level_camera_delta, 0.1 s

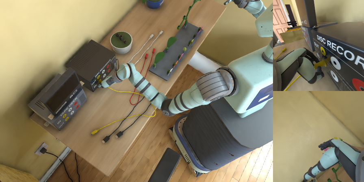R 440 856 989, -92 -12 -37, -35 -19 92, 81, tips 13 -10 103, 18 89 104, 3 90 105. L -200 1155 636, -46 80 38, 65 2 76, 2, tips 12 -29 88, 15 -49 92, 5 -37 52. Base. Camera 1182, 0 89 45, 100 0 0

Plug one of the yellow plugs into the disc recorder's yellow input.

R499501502500500500500 L496499510500492500498t505482490i505520486m500500500 B500500500
